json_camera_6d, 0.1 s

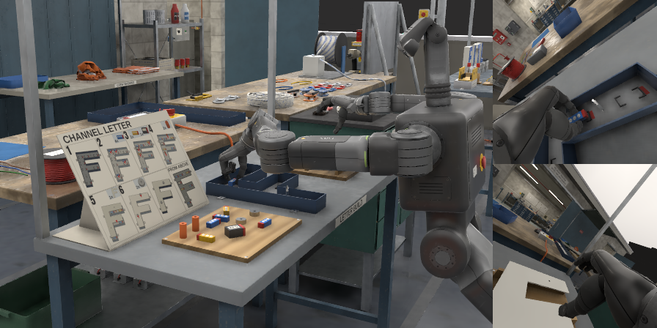R 287 -154 2190, -43 62 66, -50 -77 39, 86, tips 15 -4 124, 21 98 125, 4 97 125, -12 98 122, -28 98 106. L -40 52 1975, 0 96 28, 92 11 -38, 2, tips 14 -35 124, 16 -61 124, 6 -43 65, -9 -41 58, -21 -40 53. Base. Camera 566, 1 -97 -25
{"right": {"position": [0.287, -0.154, 2.190], "rotation": [-0.751, 0.165, -0.640, -0.504, -0.769, 0.394], "gripper": 0.086, "thumb": [0.015, -0.004, 0.124], "index": [0.021, 0.098, 0.125], "middle": [0.004, 0.097, 0.125], "ring": [-0.012, 0.098, 0.122], "little": [-0.028, 0.098, 0.106]}, "left": {"position": [-0.040, 0.052, 1.975], "rotation": [0.393, -0.257, 0.883, 0.920, 0.106, -0.379], "gripper": 0.002, "thumb": [0.014, -0.035, 0.124], "index": [0.016, -0.061, 0.124], "middle": [0.006, -0.043, 0.065], "ring": [-0.009, -0.041, 0.058], "little": [-0.021, -0.040, 0.053]}, "base": [0.000, 0.000, 0.000]}

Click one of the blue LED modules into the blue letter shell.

{"right": {"position": [0.286, -0.154, 2.190], "rotation": [-0.751, 0.165, -0.640, -0.504, -0.768, 0.394], "gripper": 0.087, "thumb": [0.015, -0.004, 0.124], "index": [0.021, 0.097, 0.125], "middle": [0.004, 0.097, 0.125], "ring": [-0.012, 0.098, 0.122], "little": [-0.028, 0.098, 0.106]}, "left": {"position": [-0.040, 0.051, 1.975], "rotation": [0.393, -0.257, 0.883, 0.919, 0.106, -0.379], "gripper": 0.000, "thumb": [0.016, -0.046, 0.120], "index": [0.018, -0.050, 0.121], "middle": [0.006, -0.044, 0.063], "ring": [-0.010, -0.042, 0.056], "little": [-0.021, -0.041, 0.052]}, "base": [0.000, 0.000, 0.000]}
